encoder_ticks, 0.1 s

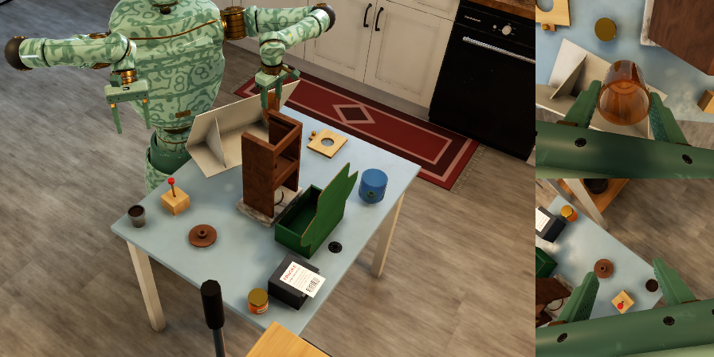R joints 141 47 -104 112 -121 102 -140, 528 -219 451, 53 -8 -84, -14 -99 0, 67. L joints 119 60 -94 126 144 -117 129, 400 252 316, 0 1 -100, 41 -91 -1, 57. Torso joints 269. Base. Camera 1701 -325 1402, -64 28 -72, 39 92 1
3655,2577,866,3324,671,3208,457,67,3400,2736,984,3478,3683,716,3517,57,269,0,0,2048

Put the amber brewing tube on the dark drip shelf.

3655,2577,866,3324,671,3208,458,67,3391,2617,980,3416,3657,764,3577,47,269,0,0,2048
